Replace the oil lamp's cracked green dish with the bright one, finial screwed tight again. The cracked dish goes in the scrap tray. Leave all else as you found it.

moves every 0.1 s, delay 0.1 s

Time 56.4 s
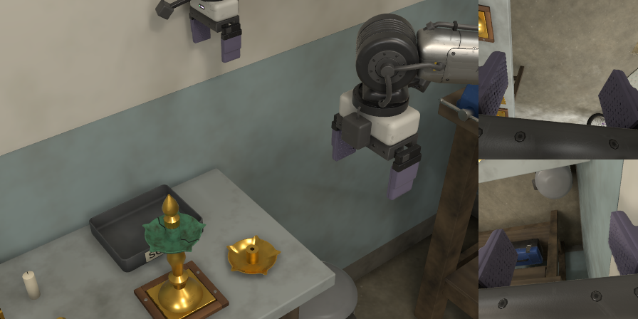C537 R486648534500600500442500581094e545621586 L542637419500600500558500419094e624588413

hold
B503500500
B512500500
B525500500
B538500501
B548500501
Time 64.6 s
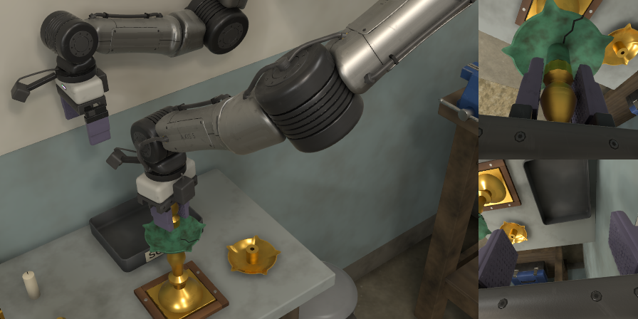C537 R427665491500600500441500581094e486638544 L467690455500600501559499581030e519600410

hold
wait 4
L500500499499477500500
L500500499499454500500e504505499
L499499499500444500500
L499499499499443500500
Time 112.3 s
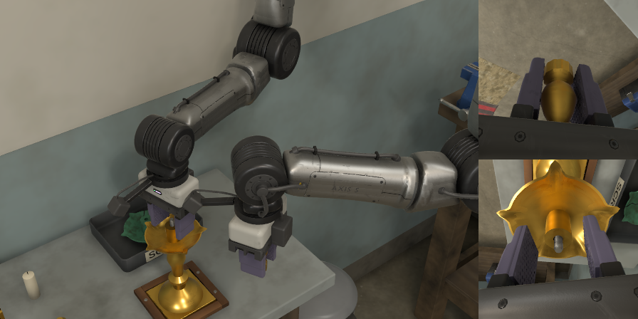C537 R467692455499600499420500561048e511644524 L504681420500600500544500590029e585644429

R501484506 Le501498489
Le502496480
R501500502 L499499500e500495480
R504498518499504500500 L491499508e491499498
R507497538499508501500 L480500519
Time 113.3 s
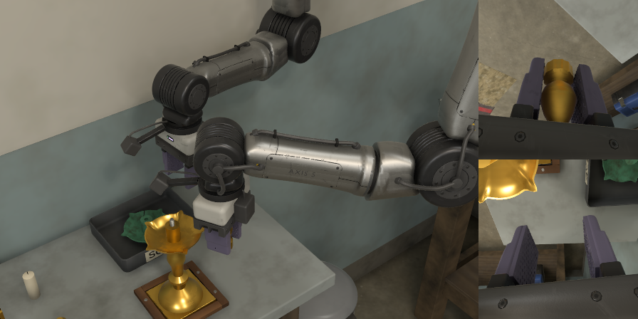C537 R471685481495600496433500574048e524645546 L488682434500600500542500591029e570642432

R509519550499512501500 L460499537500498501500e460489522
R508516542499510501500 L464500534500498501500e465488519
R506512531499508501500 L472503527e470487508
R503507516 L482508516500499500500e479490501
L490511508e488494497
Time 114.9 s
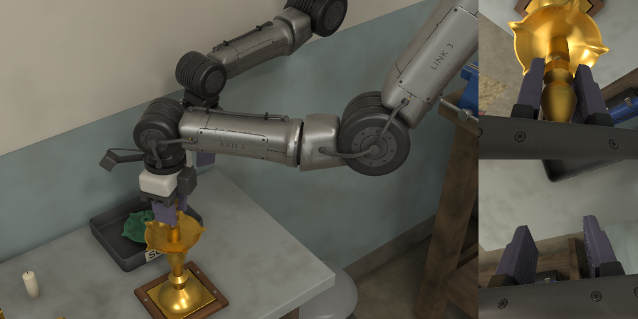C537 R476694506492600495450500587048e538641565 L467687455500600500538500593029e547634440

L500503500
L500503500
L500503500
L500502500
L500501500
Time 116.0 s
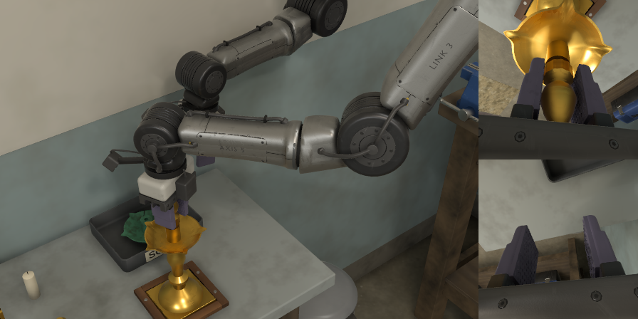C537 R476694506492600495450500587048e538641565 L467689455500600500556500583029e547634439

L500500500500557500500
L500501500500557500500
L500501500500557500500e492490479
L501501500500557500500
L501501500500557500500
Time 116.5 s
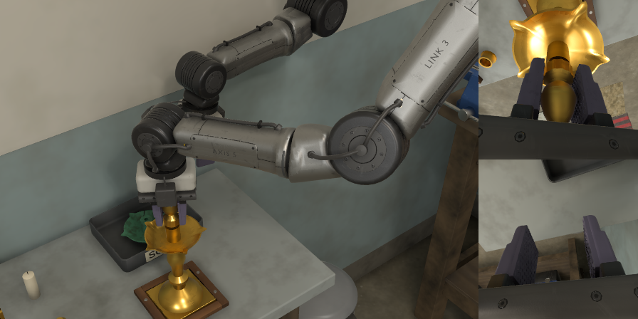C537 R476694506492600495450500587048e538641565 L467689454500600500600500495029e543630427

L501501500500557500500
L501501500500557500500e490488483
L501501500500557500500
L501501500500557500500
R501500500 L501501500500557500500
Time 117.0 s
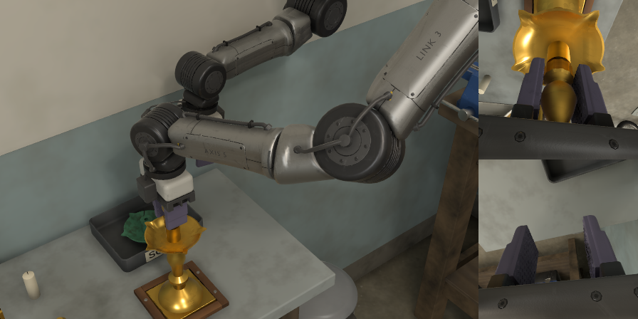C537 R476694506492600495450500587048e538641565 L467689455500600500548500412029e538624419

L501501500500557500500e490486488
L501501500500557500500
L501501500500557500500
L501501500500557500500
L501501499500557500500e490486491
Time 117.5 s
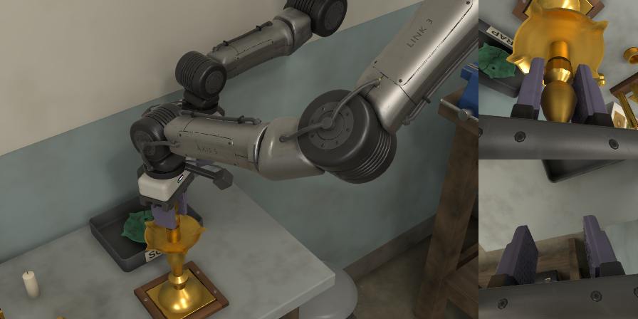C537 R476694506492600495450500587048e538641565 L467689455500600500450500413029e532618413

L501501499500557500500
L501501499500557500500
L501501499500557500500
L501501499500557500500
L501501499500558500500e490487497
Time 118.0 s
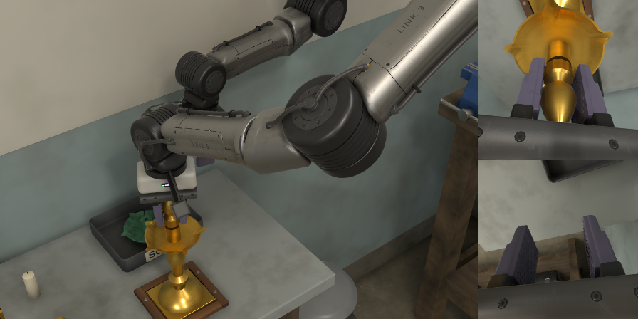C537 R476694506492600495450500587048e538641565 L467689455500600500400500497029e527611410

L501501499500557500500
L501501499500557500500
L501501499500557500500
L501501499500558500500
L500501499500558500500e491488500
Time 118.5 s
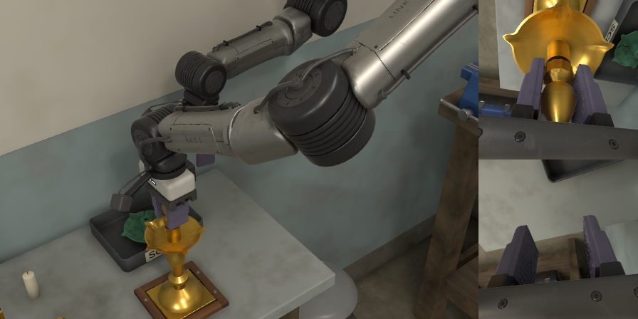C537 R476694506492600495450500587048e538641565 L467689455500600500445500584029e523605409

L500501499500557500500
L500501499500557501500
L500501499500557501500
L500501500500553500500
L500501500500534500500e495494502
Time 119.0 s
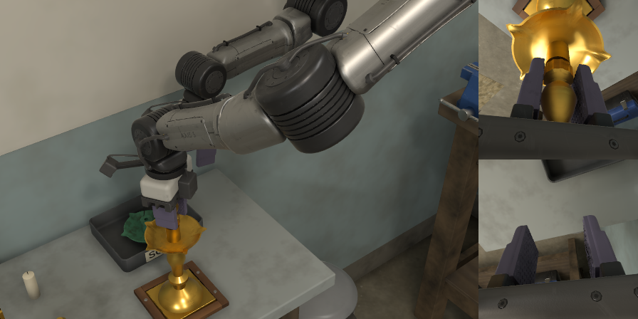C537 R476694506492600495450500587048e538641565 L467689455500600500543500590029e519600409

L501501500500514500500
hold
hold
L501500500500500500500
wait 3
L501500500500499500511
hold
hold
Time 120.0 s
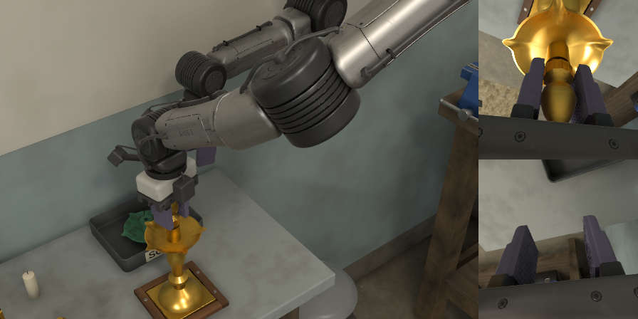C537 R476694506492600495450500587048e538641565 L467689455500600500561500579029e518598409

L501500500500500500500
hold
hold
L499500501500498500500
L499501500500481500500
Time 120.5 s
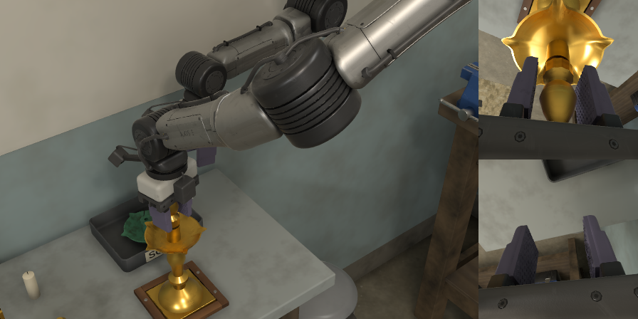C537 R476694506492600495450500587048e538641565 L467689454500600500561500579040e518598409

L500501500500460500500
L500501500500447500500
L500500501500443500500e506509500
L500500501500443500500
L500500500500443500500
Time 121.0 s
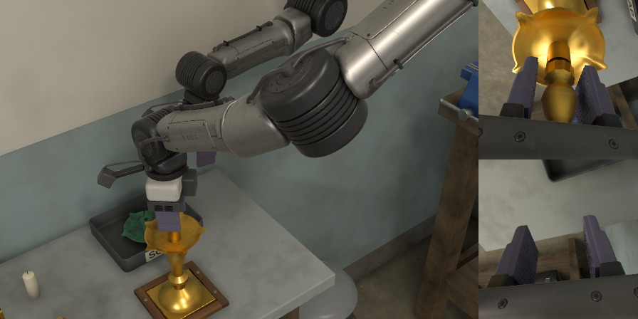C537 R476694506492600495450500587048e538641565 L467690454500600500498500600040e520602409

L500500499500443500500
L500500500500442500500e507509501
L500500501500443500500
L500500501500443500500
L500500500500443500500
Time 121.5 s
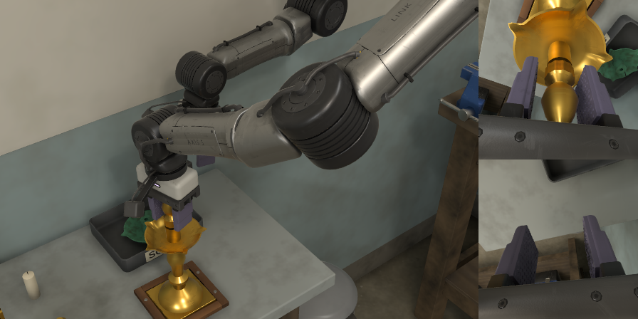C537 R476694506492600495450500587048e538641565 L467689455500600500414500550040e524607409

L500500500500443500500
L500500500500443500500e508511503
L500500500500443500500
L500500500500443500500
L500500500500443499500
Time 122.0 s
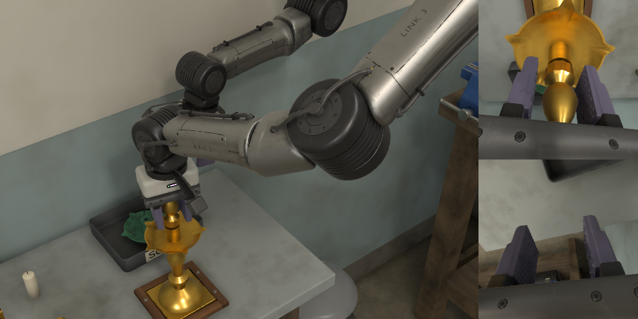C537 R476694506492600495450500587048e538641565 L467689455500600500412500453040e529613411

L500500500500443499500
L499500500500443500500e508511507
L500501500500443500500
L500500500500443500500
L500500501500443500500
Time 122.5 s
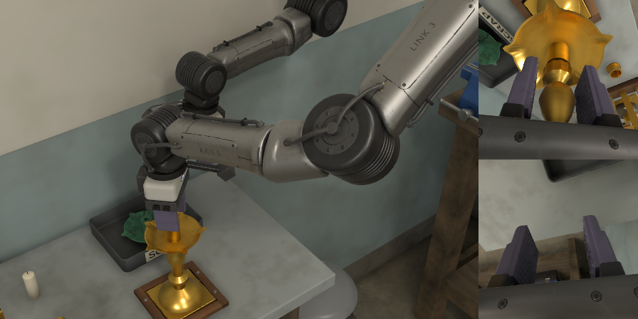C537 R476694506492600495450500587048e538641565 L467689454500600500495500400040e534620415

L500500500499443500500
L500500500499443500500e509511512
L500500500500443500500
L500499500500443500500
L500500501500443500500
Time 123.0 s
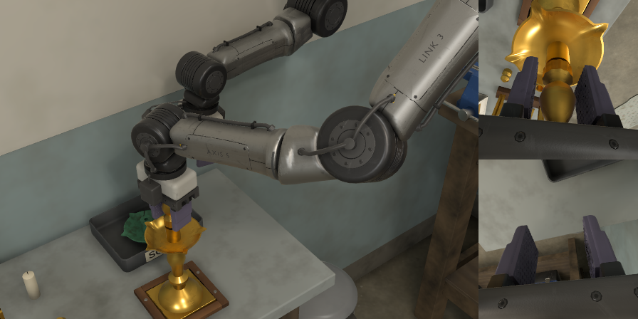C537 R476694506492600495450500587048e538641565 L467689454500600500583500444040e539627421

L500500501500443500500e509509517
L500500500500443500500
L500500499500444500500
L500501500500443500500
L500500501499443500500e506507521
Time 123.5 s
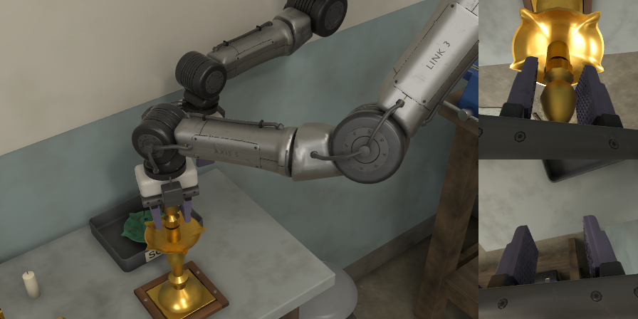C537 R476694506492600495450500587048e538641564 L467689454500600501591500541040e544632431

L500500500499444500500
L500499500499462500500
L500500501500483500500
hold
L500500499500500500460
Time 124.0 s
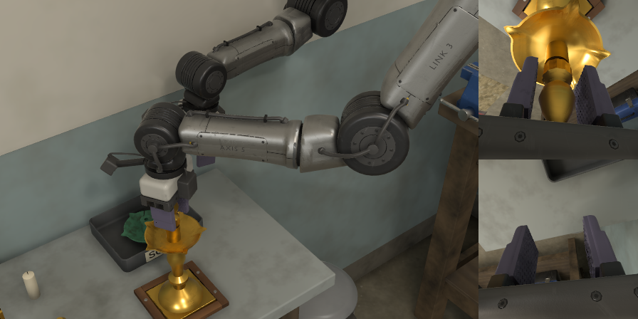C537 R476694506492600495450500587048e538641565 L467689455500600500538500593040e547634440

L501500500500501500500
hold
hold
hold
L500500500
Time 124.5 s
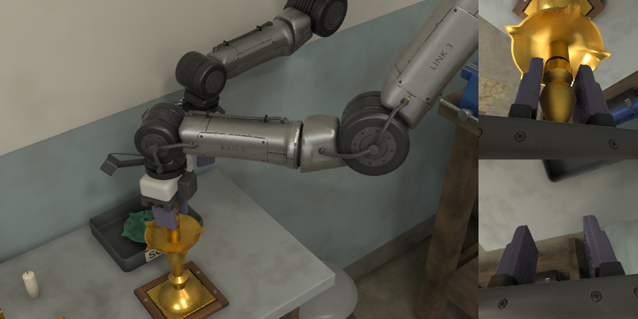C537 R476694506492600495450500587048e538641565 L467689455500600500538500593030e547634440

hold
hold
L500500500500523500500
L500500500500546500500e494495479
L500500500500556500500
L500500500500557500500
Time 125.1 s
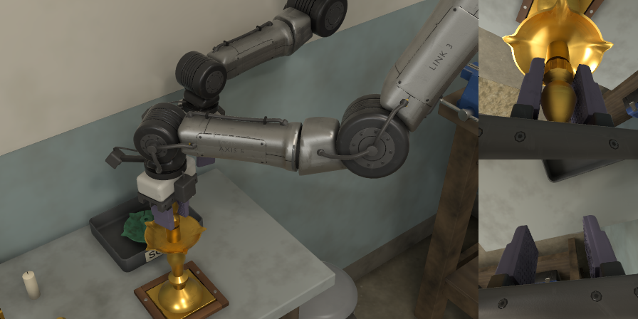C537 R476694506492600495450500587048e538641565 L467689455500600500564500577029e546634436

L500500500500557500500e491491478
L500500500500557500500
L500501501500557500500
L500501501500557500500
L500501501500557500500e490488482
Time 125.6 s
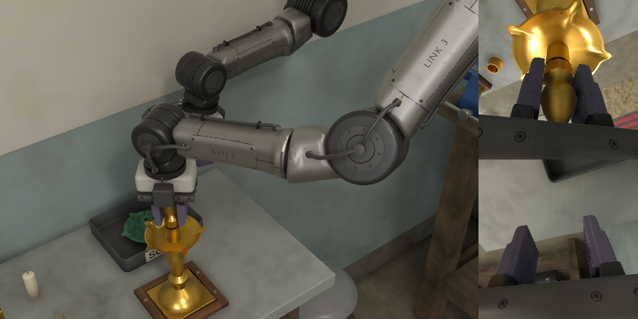C537 R476694506492600495450500587048e538641565 L467689454500600500599500485029e542629425

L501501500500557500500
L501501500500557500500
L501501500500557500500
L501501500500557501500e490486487
L501501500500557501500
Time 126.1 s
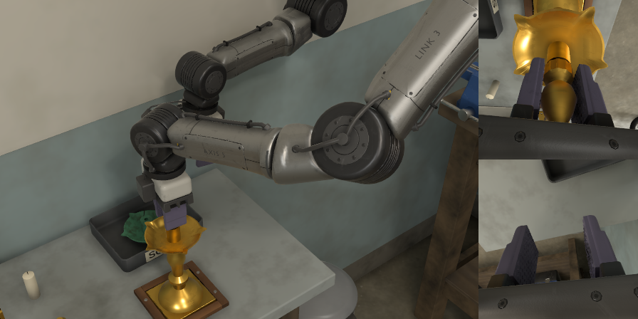C537 R476694506492600495450500587048e538641565 L467689455500600500539500408029e536623417

L501501500500557500500
L501501500500557500500
L501501500500557500500
L501501500500557500500
L501501499500557500500e489486493
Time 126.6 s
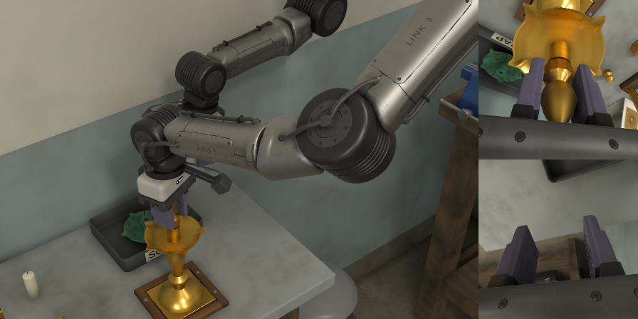C537 R476694506492600495450500587048e538641565 L467689455500600500441500419029e531616413

L501501499500557500500
L501501499500557500500
L501501499500557500500
L501501499499557500500
L500501499499557500500e490487498
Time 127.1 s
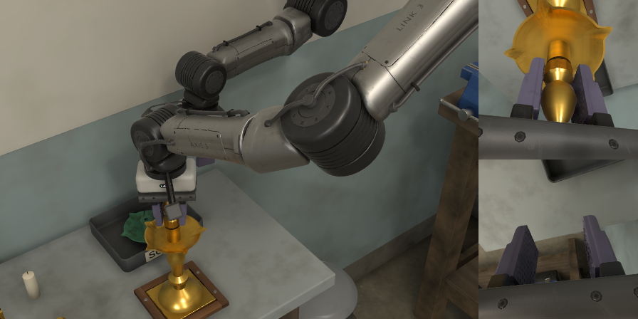C537 R476694506492600495450500587048e538641565 L467689455500600501400500507029e526610410

L500501499500558500500
L500501499500558500500
L500501499500557500500
L500501499500557500500e491488500
L500501499500557501500
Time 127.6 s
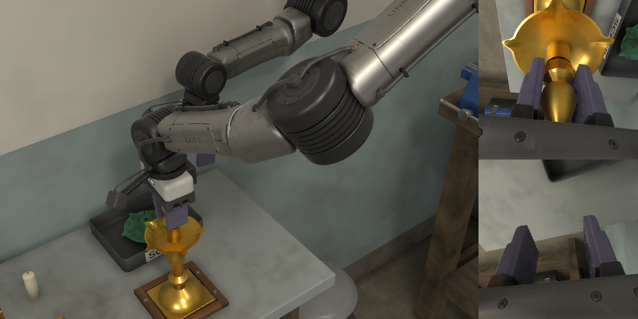C537 R476694506492600495450500587048e538641565 L467689455500600500455500589029e522604409

L500501500500557501500
L500501500500557500500
L500501500500554500500
L500501500500535500500
L500501500500514500500
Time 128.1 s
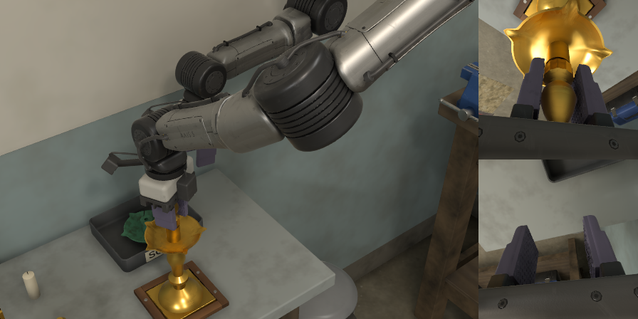C537 R476694506492600495450500587048e538641565 L467689455500600500551500586029e518599409

hold
hold
L500500500500500500500
hold
hold
hold
L500500500500500500511
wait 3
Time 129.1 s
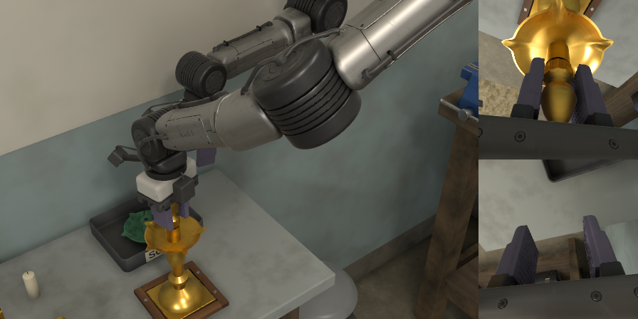C537 R476694506492600495450500587048e538641565 L467689455500600500562500579029e518599409

hold
hold
L500500500500498500500
L500500500500481500500
L500501500500459500500
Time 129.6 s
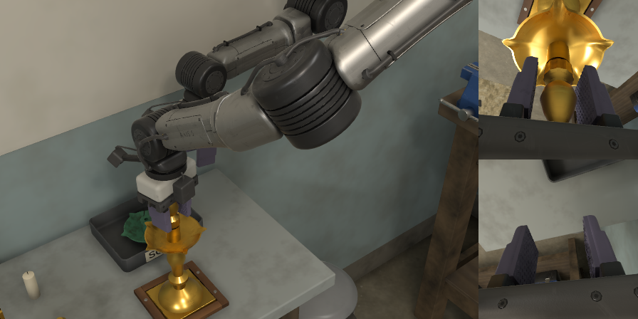C537 R476694506492600495450500587048e538641565 L467689454500600500559500581040e518599409

L500501501500446500500
L500500501500443500500e506508500
L500500500500443500500
L500500499500443500500
L500500500500443500500
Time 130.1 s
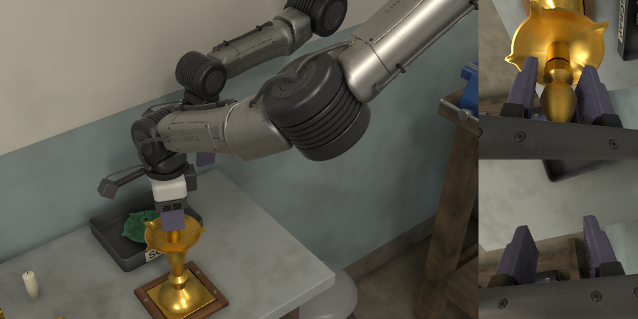C537 R476694506492600495450500587048e538641565 L467690454500600500468500595040e521603409

L500500501500443500500
L500500501500443500500e507510501
L500500500500443500500
L500500500500443500500
L500500500500443500500
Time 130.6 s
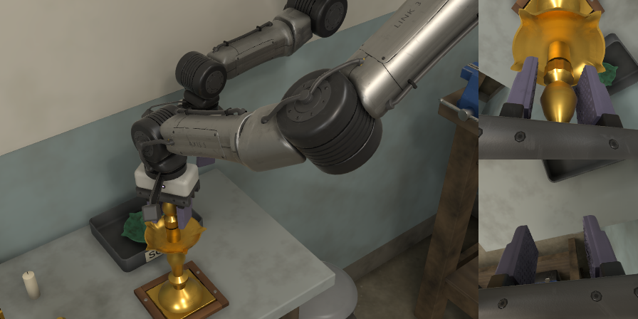C537 R476694506492600495450500587048e538641565 L467690455500600500402500522040e526609409

L500501500500443500500
L500500500500443500500e508510505
L500500500500443500500
L500500500500443500500
L500501500500443499500
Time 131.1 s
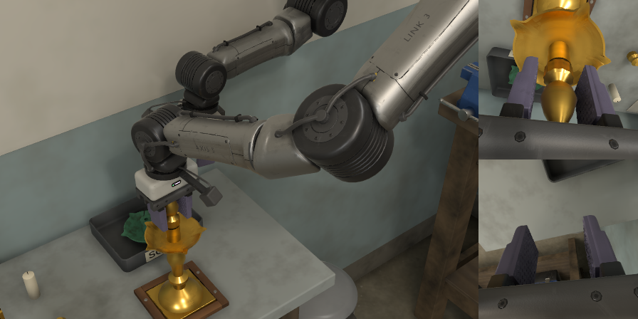C537 R476694506492600495450500587048e538641565 L467689455500600500431500428040e531615412

L500500500500443500500
L500500500500443500500e509512508
L500500500500443500500
L500500500500443500500
L500500501500443500500
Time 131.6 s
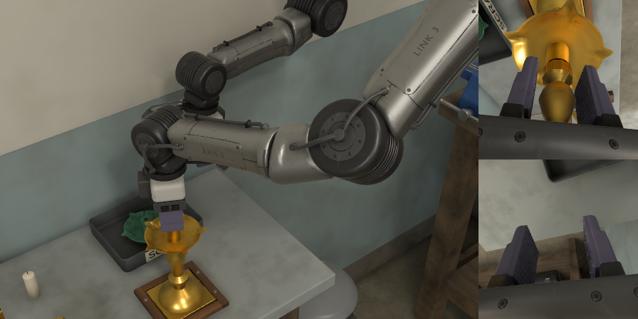C537 R476694506492600495450500587048e538641565 L467690454500600500525500403040e536622416

L500500500500443500500e509511513
L500500500500443500500
L500500500500443500500
L500500501500444500500
L500500500500444500500e507510517
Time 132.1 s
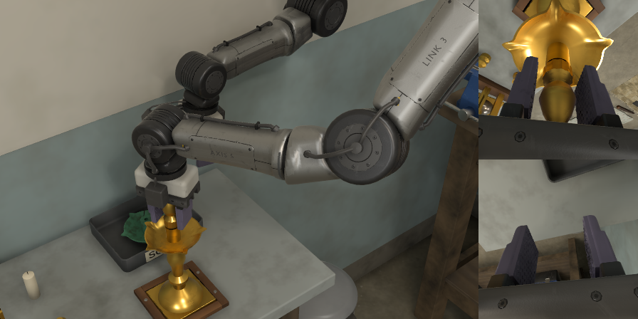C537 R476694506492600495450500587048e538641564 L467690455500600500596500472040e541628424

L500500500500443500500
L500500500499443500500
L500500501500443500500e506507521
L500500501500443500500
L500500499500445500500
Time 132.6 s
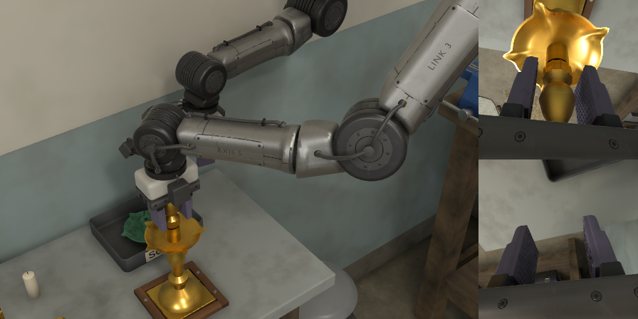C537 R476694506492600495450500587048e538641564 L467690455500600500574500567040e545633434

L500500500500462500500
L500500500500483500500
hold
L500500500499500500460
hold
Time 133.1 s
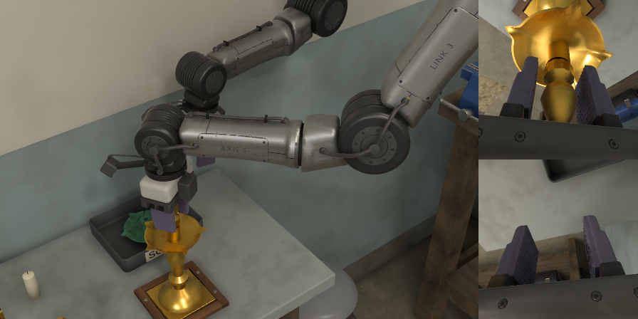C537 R476694506492600495450500587048e538641565 L467690454500600500538500593040e547635441

hold
hold
hold
hold
hold
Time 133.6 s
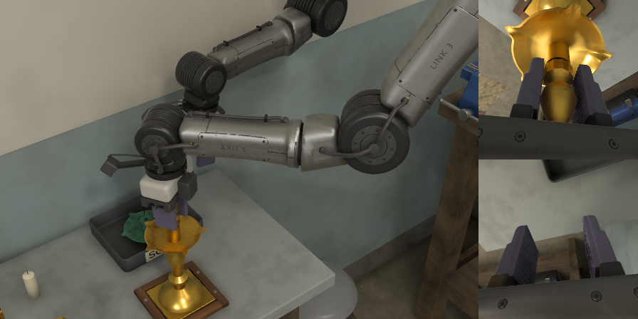C537 R476694506492600495450500587048e538641565 L467690455500600500538500593029e547635441

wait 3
L500500500500523500500e497498487
L500500500500546500500
L500500500500557500500
L500500500500557500500e492493477
L500500500500557500500
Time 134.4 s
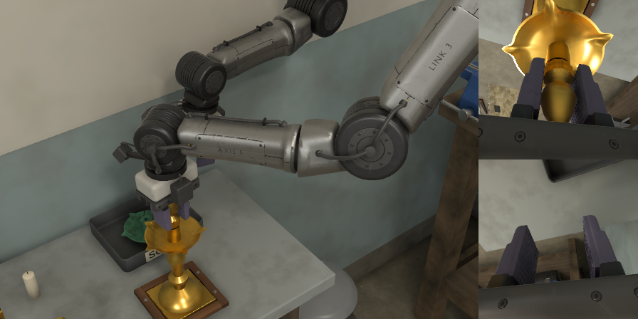C537 R476694506492600495450500587048e538641565 L467690454500600500578500562029e545633435

L500500501500557500500
L500500501500557500500e491489480
L500500501500557500500
L500500501500557500500
L501500501500557500500
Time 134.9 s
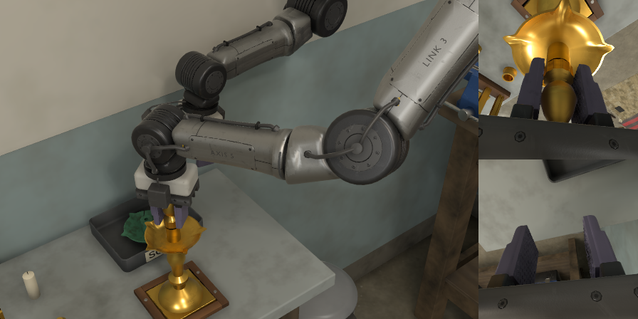C537 R476694506492600495450500587048e538641565 L467690454500600500594500465029e541628424

L501500500500557500500
L501500500500557500500e489487484
L501500500500557500500
L501500500500557500500
L501500500500557500500
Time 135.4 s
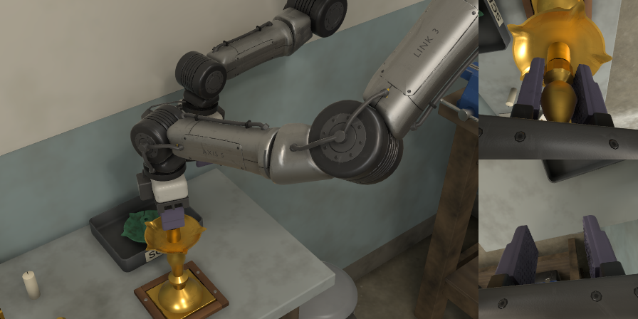C537 R476694506492600495450500587048e538641565 L466690455500600500520500402029e536622416

L501500500500557500500
L501500500500557500500e489485491
L501500500500558500500
L501500499500557500500
L501500499500557500500
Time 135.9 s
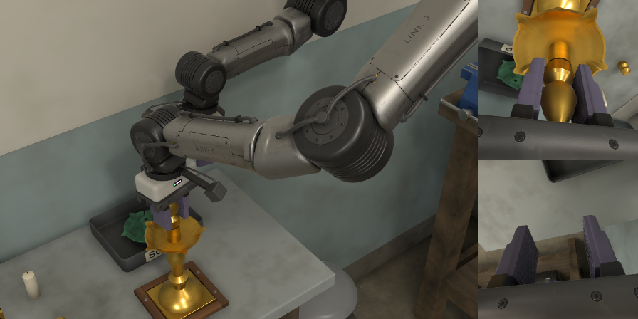C537 R476694506492600495450500587048e538641565 L467690455500600500426500433029e530615412

L501500499500557500500
L501500499500557500500e490486495
L500500499500557501500
L500500499500558501500
L500500499500557501500
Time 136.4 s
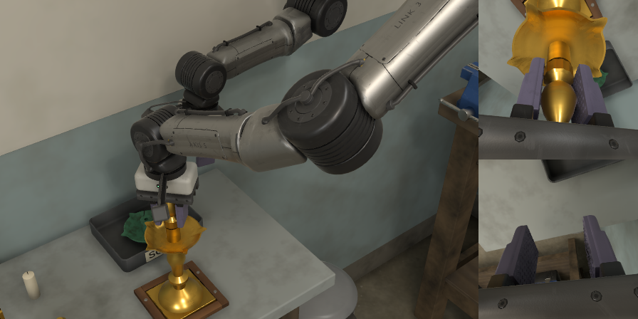C537 R476694506492600495450500587048e538641565 L467690455500600500404500528029e525609410

L500500499500557501500
L500500499500557501500e491488498
L500500499500557501500
L500500499500557500500
L500500500500557500500
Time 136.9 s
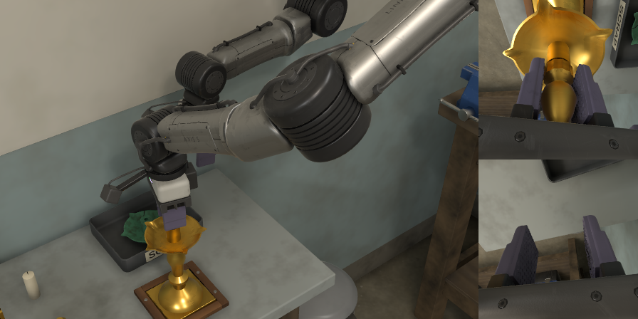C537 R476694506492600495450500587048e538641565 L467690455500600500474500597029e521603409

L500500500500557500500
L500500500500553500500e493490501
L500500500500535500500
L500500500500514500500
hold
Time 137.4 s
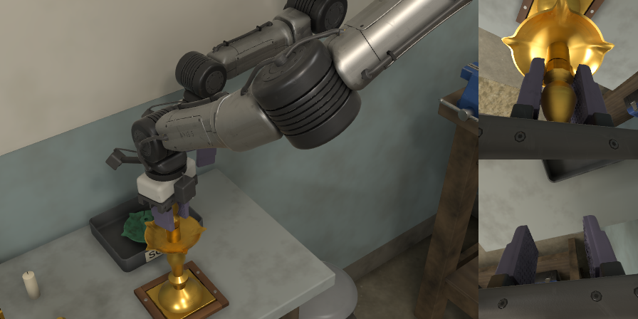C537 R476694506492600495450500587048e538641565 L467690455500600500559500581029e518599409

hold
L500500500500500500511
hold
hold
hold
hold
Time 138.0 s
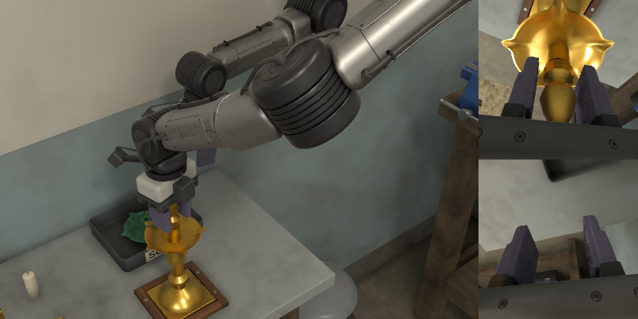C537 R476694506492600495450500587048e538641565 L467690455500600500561500579040e518599410

hold
L500500500500496500500
L500500500500477500500
L500500500500457500500
L500501500500446500500
L500500500500443500500e506508499
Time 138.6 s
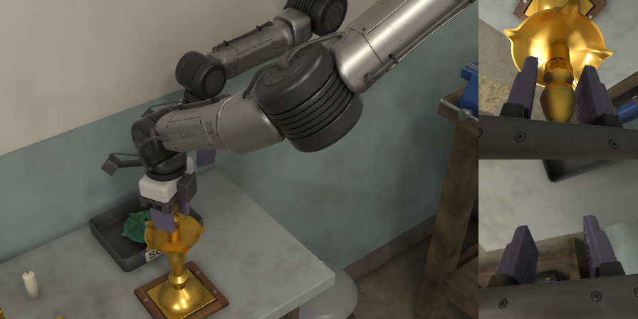C537 R476694506492600495450500587048e538641565 L467690455500600500534500594040e519600409

L500500501500443500500
L499499500500443500500
L500500500500443500500
L500501500500443500500e508509501
L500501500500443500500
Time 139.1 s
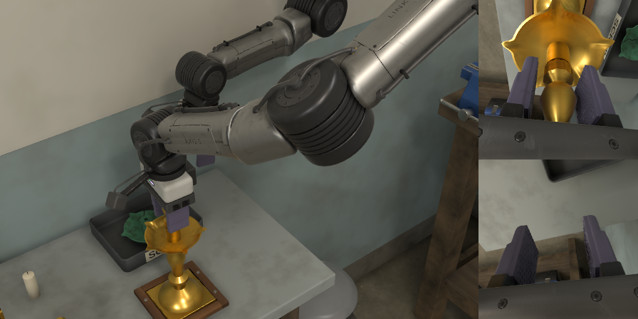C537 R476694506492600495450500587048e538641565 L467690455500600500438500578040e523606409

L500500500500442500500
L500500500499442500500
L500500500499443500500
L500500500500443500500e508511503
L500500500500443500500
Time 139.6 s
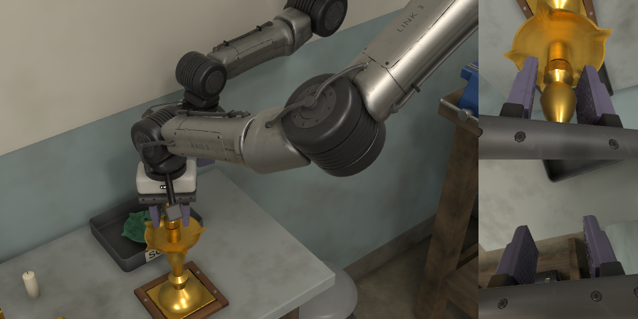C537 R476694506492600495450500587048e538641565 L467690455500600500401500487040e528612411

L500500500500443500500
L500500501500443500500
L500500500500443500500
L500500500500443500500e509511507
L500501500500443500500
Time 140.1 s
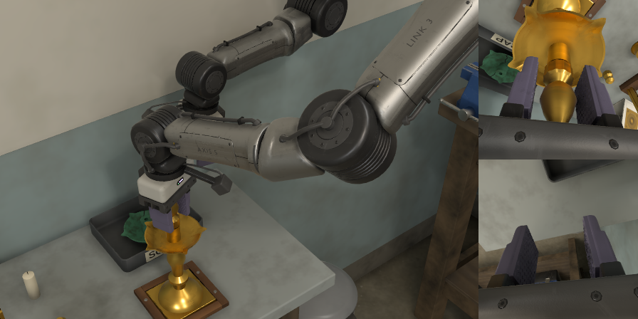C537 R476694506492600495450500587048e538641565 L467690455500600500459500409040e533618414

L500500500500443500500
L500500500500443500500
L500500500500443500500
L500500500500443500500e509511512
L500500501500443500500
